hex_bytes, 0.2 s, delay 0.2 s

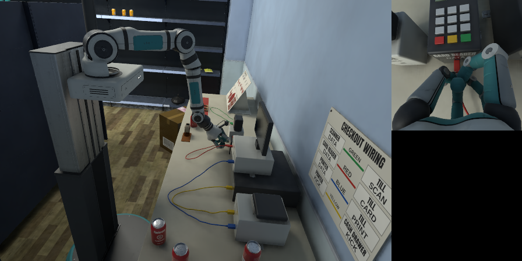R 212 719 1211, 68 73 3, -65 62 -44, 18, tips 0 17 120, 19 -10 106, 4 10 134, 14 -17 87, -9 1 134. Base. Camera 760, 2 46 89, 100 -5 0

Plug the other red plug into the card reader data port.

7F98197FB800800800EA08008008008008008008008008008008008007FC8097F4800800800
